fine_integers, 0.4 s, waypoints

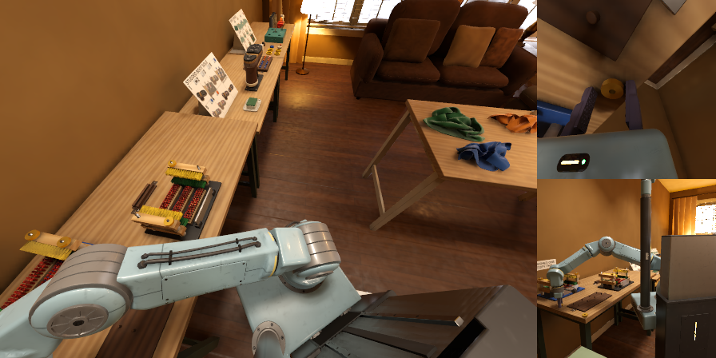R 96 656 818, 0 0 -100, -99 -11 0, 44. Camera 4 150 1464, 52 -28 -81, -47 -88 0
9632,65588,81794,23386,-20973,87,4391

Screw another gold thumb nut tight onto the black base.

10128,65662,81694,23393,-20978,74,4392
